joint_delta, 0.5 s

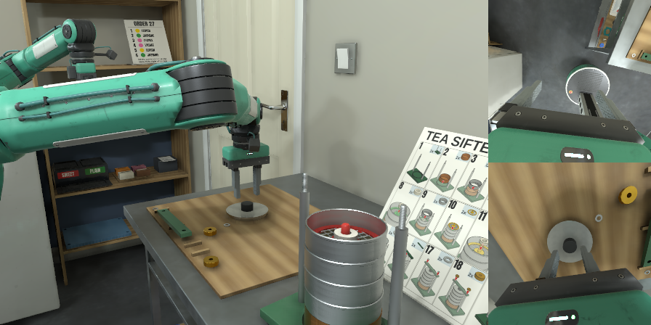R joints 99 27 -108 81 -81 77 150, 675 -142 69, 0 0 -100, -99 13 0, 44. L joints 113 69 -83 129 115 -106 64, 389 309 274, 0 0 -100, 0 -100 0, 110. Torso joints 547. Base. Camera 164 -1005 419, 49 83 -26, 86 -51 -2

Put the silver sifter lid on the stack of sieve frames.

R500504500502499499499500 B500500500
